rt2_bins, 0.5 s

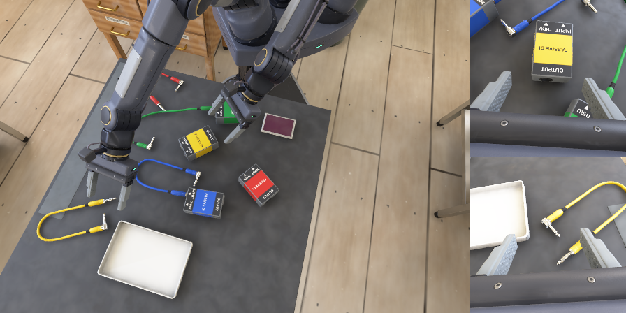R 476 -719 74, 59 -53 -61, -67 -74 0, 80. L 384 -374 85, 9 -64 -76, -99 -14 0, 90. Camera 726 -466 766, -33 13 -93, 35 94 1

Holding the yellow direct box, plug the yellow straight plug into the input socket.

0 113 98 128 129 127 57 70 128 128 128 128 128 128 47
